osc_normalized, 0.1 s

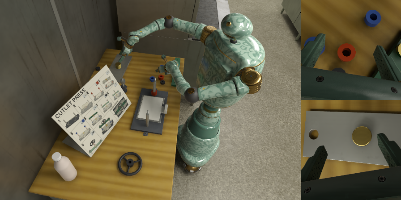R 631 -479 1073, 53 -11 -84, -23 -97 -2, 86. L 344 -279 1047, 5 -70 -71, -100 -7 -1, 83. Base. Camera 794 820 2051, -21 -62 -76, -96 28 3

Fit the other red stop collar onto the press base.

[0.037, -0.051, 0.002, 0.001, 0.007, -0.048, -0.56, 0.003, -0.007, -0.003, 0.000, 0.000, 0.000, -0.51, 0.000, 0.000, 0.000]
